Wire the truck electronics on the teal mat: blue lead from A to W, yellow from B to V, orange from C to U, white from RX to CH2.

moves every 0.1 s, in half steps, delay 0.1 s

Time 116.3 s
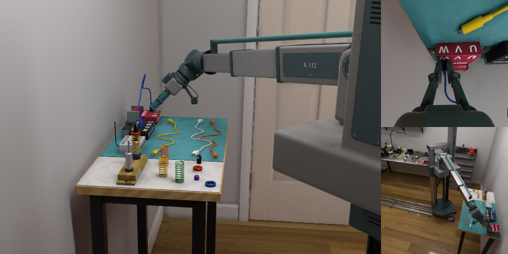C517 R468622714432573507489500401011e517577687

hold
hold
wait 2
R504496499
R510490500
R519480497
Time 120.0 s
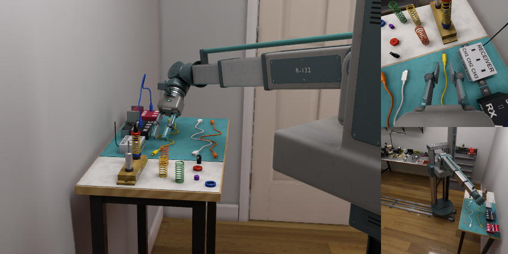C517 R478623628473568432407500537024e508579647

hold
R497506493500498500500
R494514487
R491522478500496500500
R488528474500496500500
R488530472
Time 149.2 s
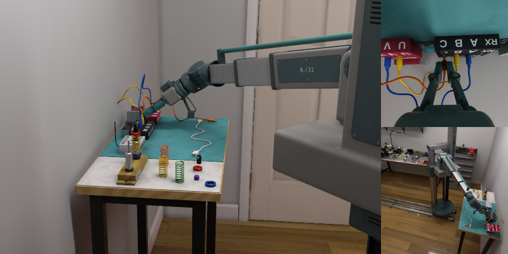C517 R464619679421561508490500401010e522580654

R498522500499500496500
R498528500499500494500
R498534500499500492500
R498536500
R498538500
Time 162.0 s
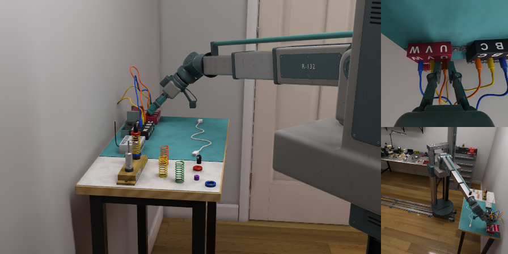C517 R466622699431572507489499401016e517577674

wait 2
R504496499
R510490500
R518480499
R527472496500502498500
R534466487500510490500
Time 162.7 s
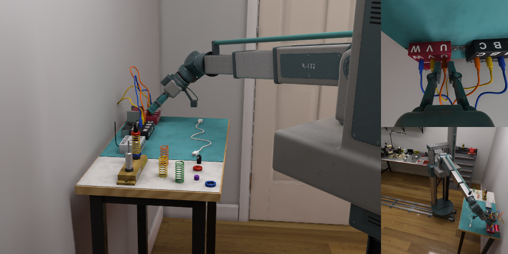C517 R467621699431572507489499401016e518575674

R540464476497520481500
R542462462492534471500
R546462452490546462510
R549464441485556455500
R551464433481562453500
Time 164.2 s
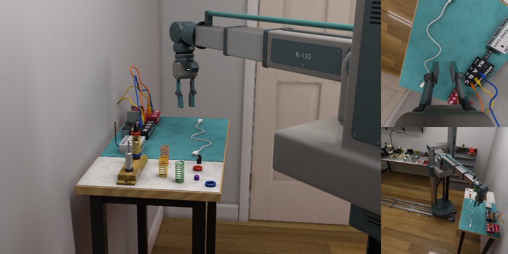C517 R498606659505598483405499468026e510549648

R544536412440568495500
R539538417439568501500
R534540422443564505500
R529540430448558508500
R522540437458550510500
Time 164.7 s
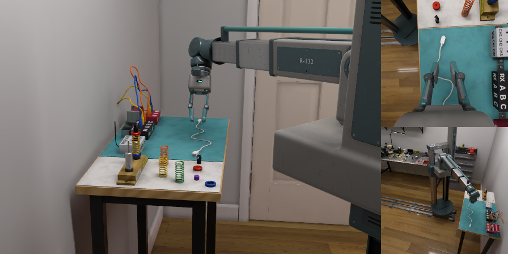C517 R506612643494585448401500511026e525563651

R514538446468540511500
R504534458480526509500
R497528467489512504500
R493522477
R494516485
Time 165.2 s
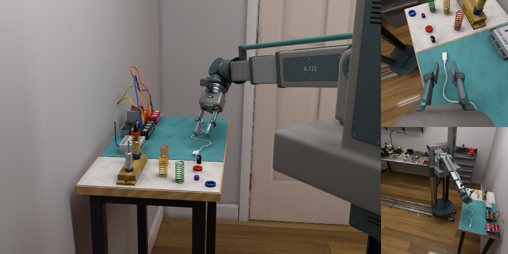C517 R510621630470569434409500541026e538576646

R495510491
R499506496
hold
hold
hold
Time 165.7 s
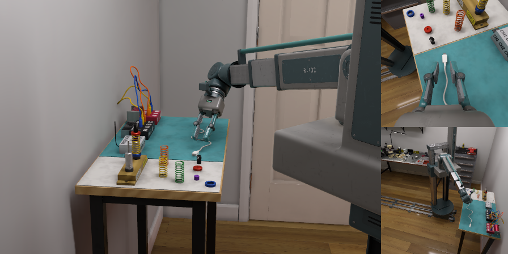C517 R509623628470568433409500541026e537578644

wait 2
R497506493
R494514489500498500500
R489524480
R486528476
R486530474500498502500
R487526476
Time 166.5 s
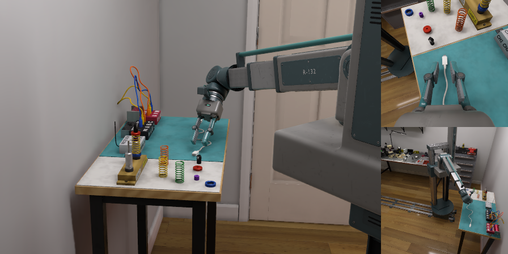C517 R507626625471568433408500540026e536581642

R491522480
R492516485
hold
R499504496
hold
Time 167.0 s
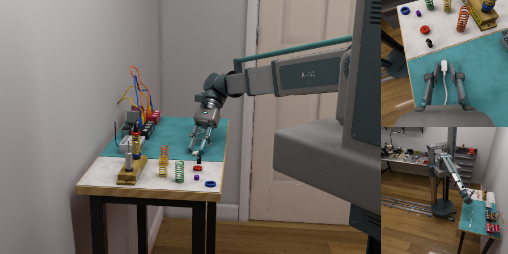C517 R505630622471568433408500540026e534585639

R500500500500500500474
R500500500
hold
hold
hold
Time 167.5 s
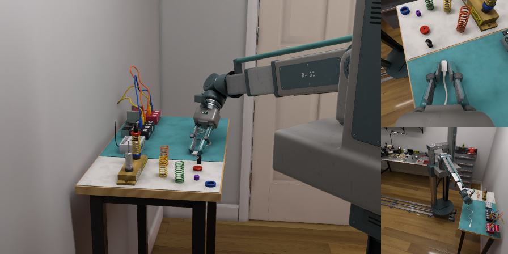C517 R505630621471568433408500540014e534585639

hold
hold
hold
R500494500509500497500
R498484500517498493500
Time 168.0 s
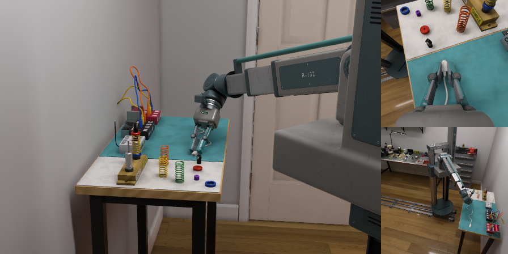C517 R505630621471568433408500540013e534585639

R489464504526498488500
R478446513535496485500
R464428523543494482500
R451416531551492482500
R440408537558490480500
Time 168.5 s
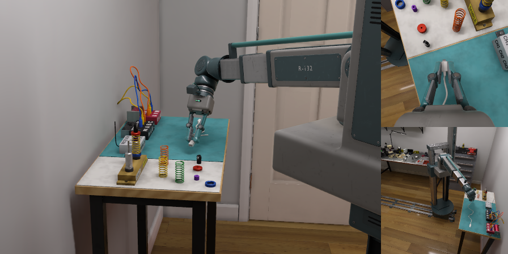C517 R502621624480584449407500537013e528572633

R433406544562488479500
R426412549566488480500
R419420552568486480500
R415438556572486481500
R412458557571486483500
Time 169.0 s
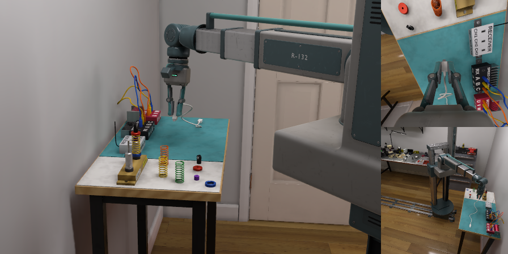C517 R489605632495599486404499529013e509548622

R412490557571486485500
R415518556569486486500
R419544552567486488500
R424562549564486490500
R432574546558488493500
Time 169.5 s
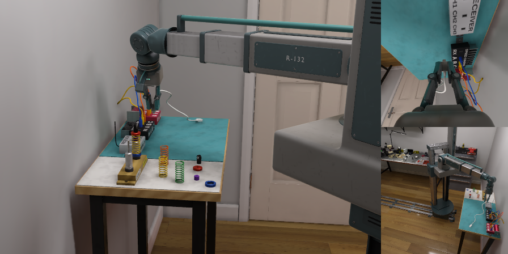C517 R470604645506592539402498518013e488549609

R439576541550488493500
R450568533539490496500
R462556525531492497500
R478540515520496499500
R489524508
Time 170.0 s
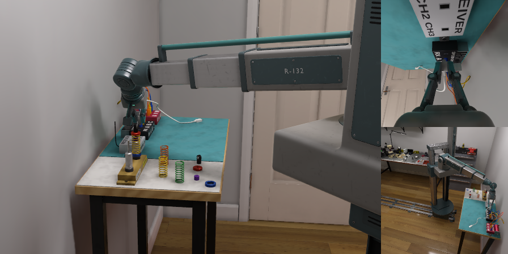C517 R458617652506575566401498511013e476569602

R497514504
hold
hold
hold
R502502502
R502506502498500498500
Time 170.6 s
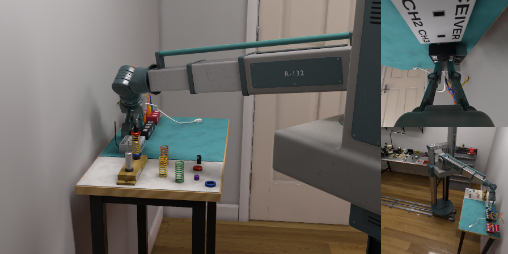C517 R457619653505573568401497510013e475574601

R502508502
R502510502
R502514500498500500500
R500518500
R500524502496500501500
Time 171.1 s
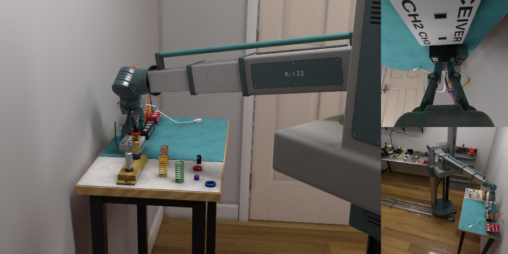C517 R458621654506573568401498510013e475575602

R500528502494500501500
R500532502492500501500
R500534502
R500534502490502498500
R500532502
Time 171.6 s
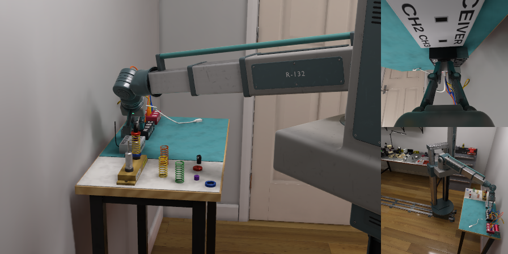C517 R458622654505573568400498510013e475576602

R500522502494502499500
R500510500498502500500
R500504500500500500500
R500498500500500500500
hold
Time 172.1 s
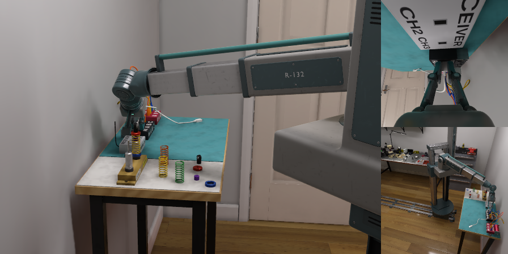C517 R458622654506573568401498510013e475576602

hold
hold
R500498500502500498510
R500498500502500498507
hold
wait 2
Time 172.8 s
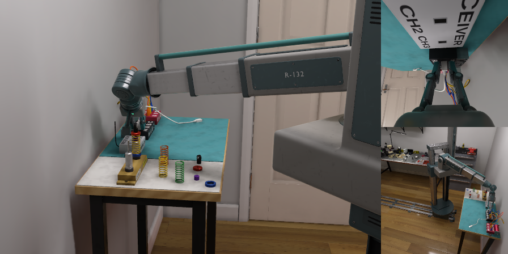C517 R458622654506573568401499510019e475576602

hold
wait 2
R499496496
R500488490
R499480480
R500472474498498502500
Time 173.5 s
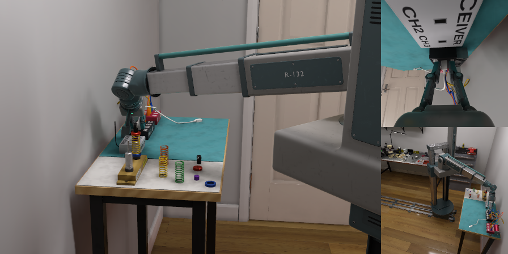C517 R458621653506573568401499510020e475575601

R506466473494490501500
R516462476488480500500
R529460484478468501500
R542462492470458499506
R552462504462448496500
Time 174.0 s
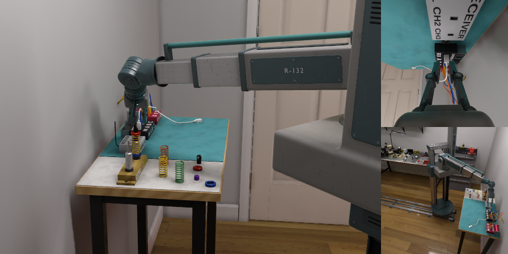C517 R460615648500577564400499501020e481567598

R561466513459442492500
R567468524455436487500
R572472531454432483500
R573476539453428479500
R574480548454426473500
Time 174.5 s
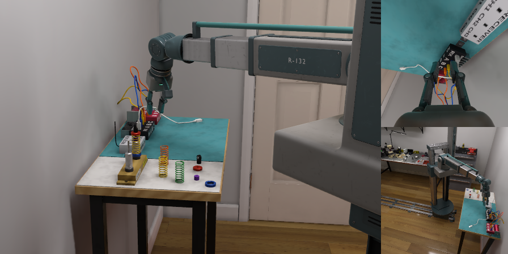C517 R472608651485593535408500462026e499554614

R573486554456426467500
R570490559461426464500
R563496564466426458500
R557502567468426455500
R546510572473426451500
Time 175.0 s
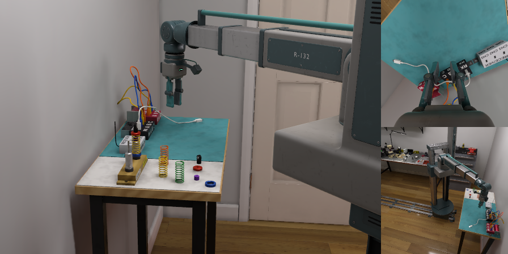C517 R487605662499600500439500421026e503548642

R538516572480428448500
R527522575486428445500
R519526574490428444500
R509530574496428445500
R503534571502428446500
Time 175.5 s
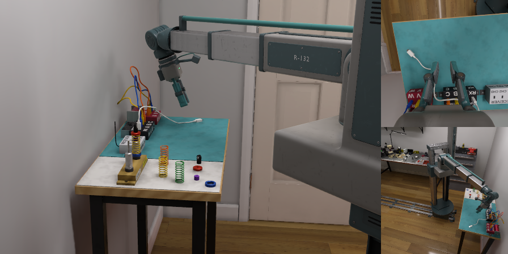C517 R495609678540591496492500400026e490554660

R502536569508432449500
R500538565511434451500
R499538561515440456500
R500538555516446462500
R501536547515454470500
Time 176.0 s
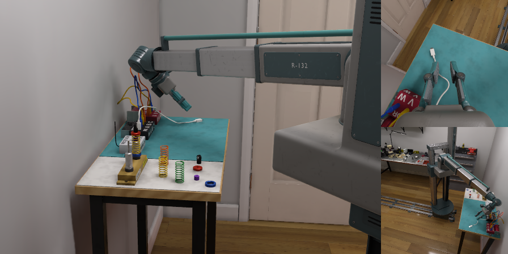C517 R496615691563574523534500406026e476570660

R506532539514464476500
R514528530510478485500
R519524523
R518520517502496498500
R517516511
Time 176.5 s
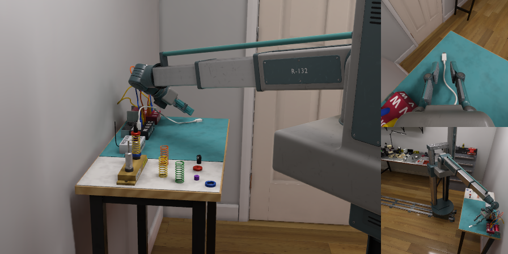C517 R497622699567561543555500416026e476583656

R509510505
hold
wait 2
R505506505
R511512510
R520520515500502500500
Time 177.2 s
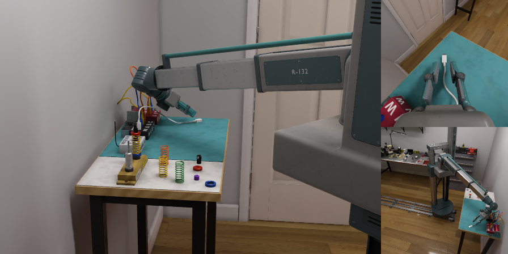C517 R499624701566561544555500417026e478585657

R526524518
R528524518
R526524516500502500500
R520520513
R515516510
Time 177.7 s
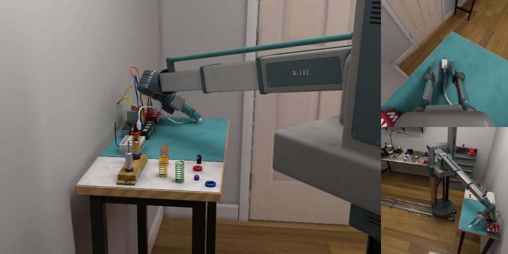C517 R504628704567560543554500416026e482589661

hold
R506504503
hold
R502500500500500500474
hold
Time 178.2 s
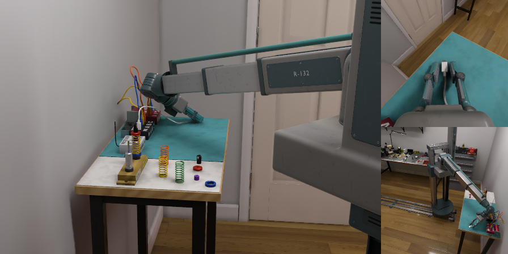C517 R506631705567560543554500416026e484591662

hold
hold
hold
hold
hold
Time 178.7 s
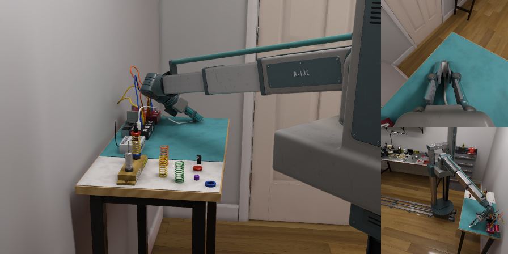C517 R506631705567560543554500416013e484590662

hold
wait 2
R500492500497500504500
R498484498495502507500
R495474491494510511500
R491466480492522515500
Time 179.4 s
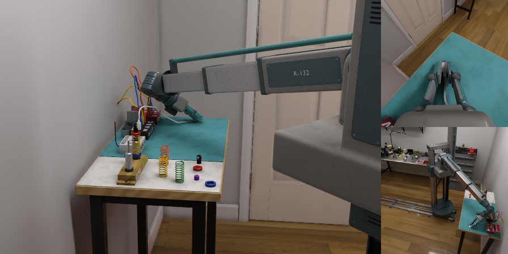C517 R506630705566562542554500416013e484589662

R485456467491538521500
R480448457488550524500
R474444443490562529500
R469440435491570531500
R465438424495576534500
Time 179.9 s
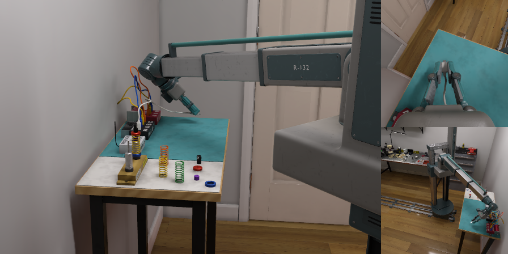C517 R503621698564574521530501405013e482575667

R460434417499580534500
R455436410503582535500
R452438404505584535500
R449444399509584534500
R447448395513584532500
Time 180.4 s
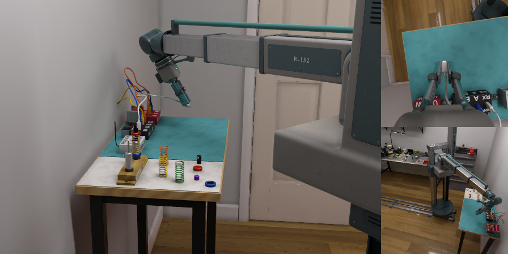C517 R496609684549587491480502402013e484557668

R442456392518584531500
R440464392522584530500
R437476393526584528500
R435488395530582527500
R433500397535582524500
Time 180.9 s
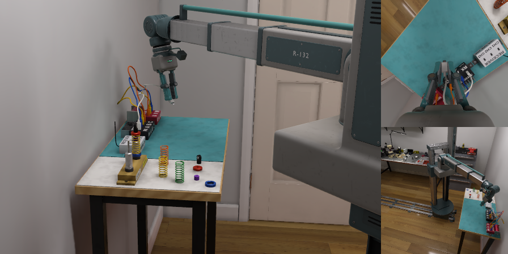C517 R483599660516597483424501435013e490544650

R432508401537580520500
R433518407542578515500
R434526413545574511500
R437534422547566507500
R440540430550560504500
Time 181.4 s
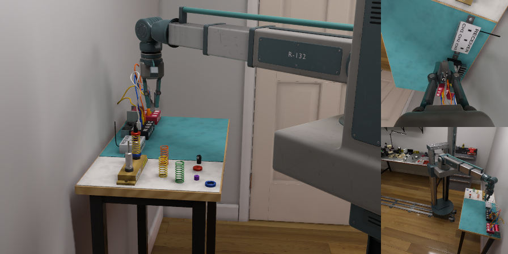C517 R469601640500600507401501486013e488545619

R447546439549548499500
R451550450549538497500
R461552464547522495500
R469554475545508495500
R476550488539490494500
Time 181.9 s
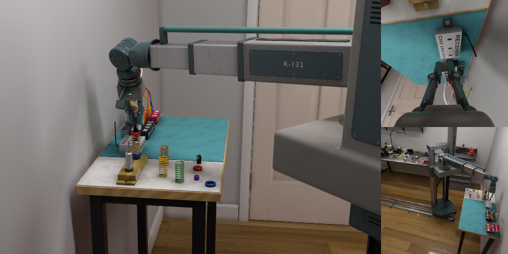C517 R458611628508591540402500520013e475557592

R482544499535480495500
R487532504523480495500
R493522503512488498500
hold
hold
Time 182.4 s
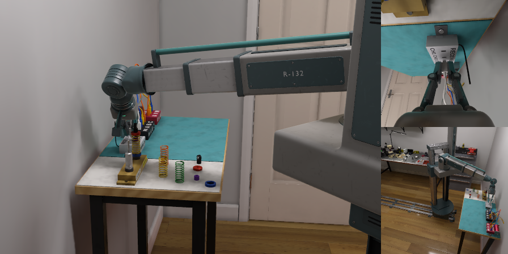C517 R455619627506580560401500511013e473570582

R502502500
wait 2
R500500500
hold
R500504500500500502500
R500506498
R500508498
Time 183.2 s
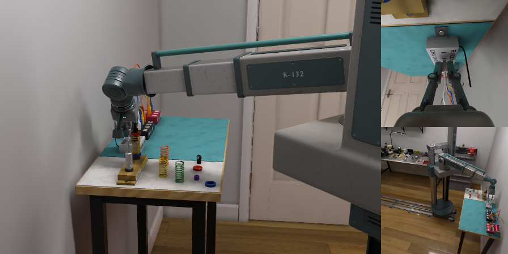C517 R455620627506580560401500510013e474570582

R500510500
R500516500498500500500
R500522500496500501500
R500528502494500501500
R500532502492500501500
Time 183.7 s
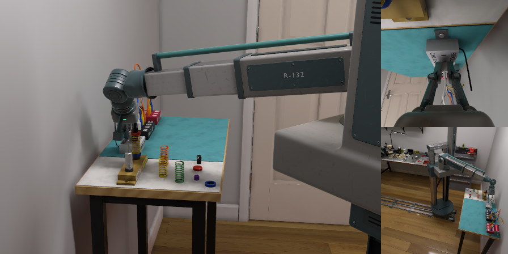C517 R455621627505579561401499510013e474572582

R500534502
R500536502
R500534502490502498500
R500526502492502499500
R498514500496502499500
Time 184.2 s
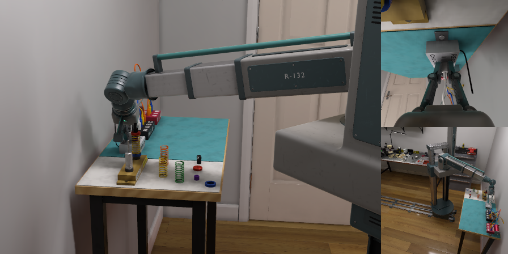C517 R455622627504579561401498510013e474573582

R498504500498500500500
R500500500500500498500
R500496500
hold
hold
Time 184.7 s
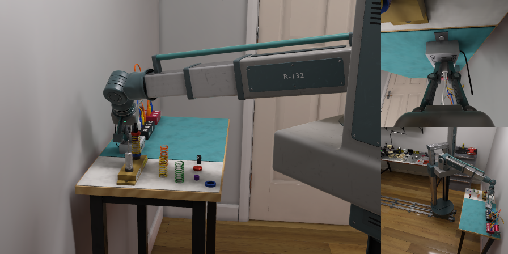C517 R455623627505580560401499511013e474573582

hold
R500496500502500500510
R500496500502500500507
hold
hold
hold
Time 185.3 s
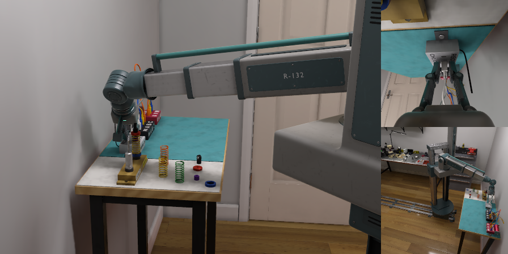C517 R455622627505579561401499511020e474572582

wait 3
R500494500
R500486500
R500470500
R500456498
R500440498
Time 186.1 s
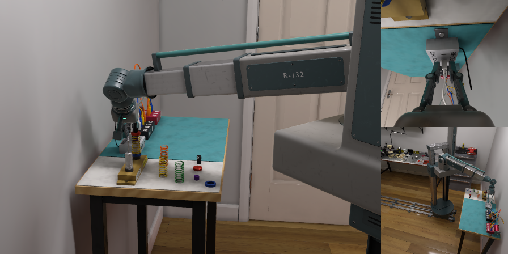C517 R455621627506579561401499511020e474571581

R499428494
R498414486
R498406473500500500540
R498404461500500500540
R497408455500500500540
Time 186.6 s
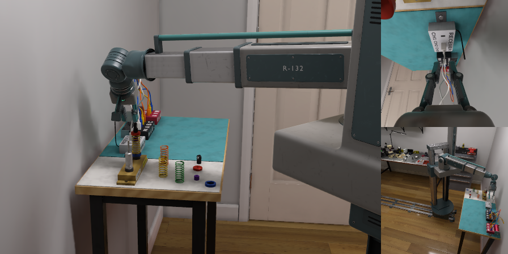C517 R455605624505579560401499511020e474558579

R495420453500500500540
R496432457500500500540
R497450467500500500540
R497468477500500500540
R498484488500500500528
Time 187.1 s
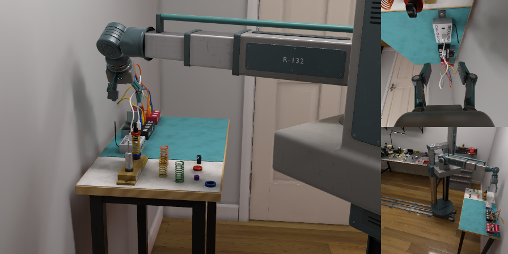C517 R454589616505580560401499510061e474544572

hold
R500498498
hold
hold
hold
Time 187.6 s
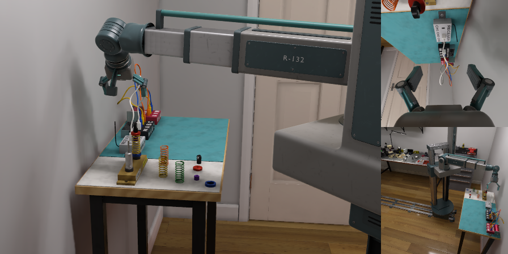C517 R454586614505580560401499510096e474542570

hold
hold
hold
hold
hold
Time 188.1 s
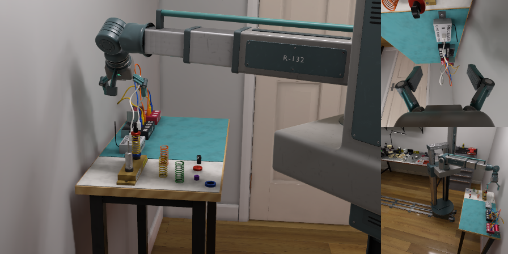C517 R454586614505580560401499510096e474542570

done
